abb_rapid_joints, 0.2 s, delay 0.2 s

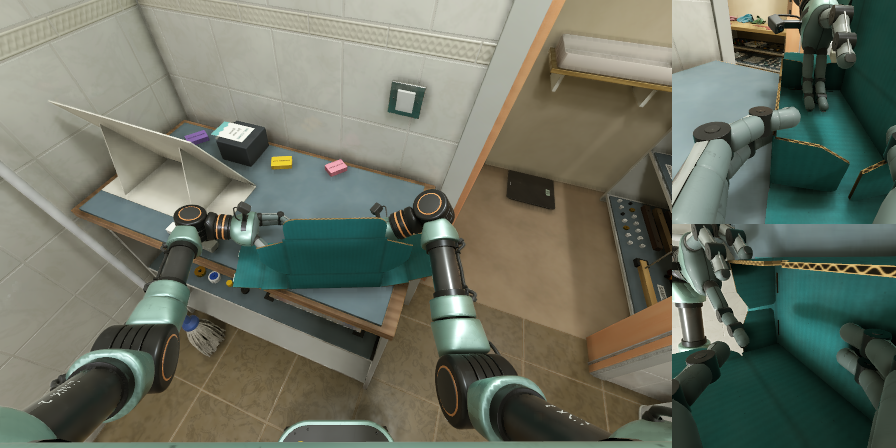R joints 19 -6 82 54 -99 97, 501 -1 71, -7 84 -53, 6 -53 -85, 90, tips 0 -54 146, 12 53 147, -12 53 147. L joints 27 10 54 89 -92 -8, 554 99 74, 3 -98 -17, -100 -3 0, 79, tips 0 91 136, 12 4 137, -12 -14 149. Torso joints 742. Base. Head 0 52. Camera 122 1 658, 62 0 -79, 0 -100 0
T_ROB_R: MoveAbsJ [19.4,-5.6,82.0,53.5,-99.5,97.1], vmax, fine, tool0;
T_ROB_R: g_MoveTo 89.8;
T_ROB_R: Set_thumb [0.0,-54.0,145.6];
T_ROB_R: Set_index [11.5,53.1,146.5];
T_ROB_R: Set_middle [-11.5,52.7,146.8];
T_ROB_L: MoveAbsJ [27.5,9.9,54.3,88.6,-92.5,-8.3], vmax, fine, tool0;
T_ROB_L: g_MoveTo 78.7;
T_ROB_L: Set_thumb [0.0,90.6,135.8];
T_ROB_L: Set_index [11.5,3.8,137.3];
T_ROB_L: Set_middle [-11.5,-14.4,148.6];
Set_torso [742.4];
Set_base [0.0,0.0,0.0];
Set_head [-0.1,52.0];

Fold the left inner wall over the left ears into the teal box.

T_ROB_R: MoveAbsJ [19.8,-5.1,79.2,53.9,-98.7,95.8], vmax, fine, tool0;
T_ROB_R: g_MoveTo 117.6;
T_ROB_R: Set_thumb [0.0,-54.1,145.5];
T_ROB_R: Set_index [11.5,77.2,140.7];
T_ROB_R: Set_middle [-11.5,84.4,136.8];
T_ROB_L: MoveAbsJ [29.4,9.6,46.5,87.4,-93.0,-13.0], vmax, fine, tool0;
T_ROB_L: g_MoveTo 63.3;
T_ROB_L: Set_thumb [0.0,87.7,137.4];
T_ROB_L: Set_index [11.5,2.6,138.9];
T_ROB_L: Set_middle [-11.5,3.3,141.6];
Set_torso [739.9];
Set_base [0.0,0.1,0.0];
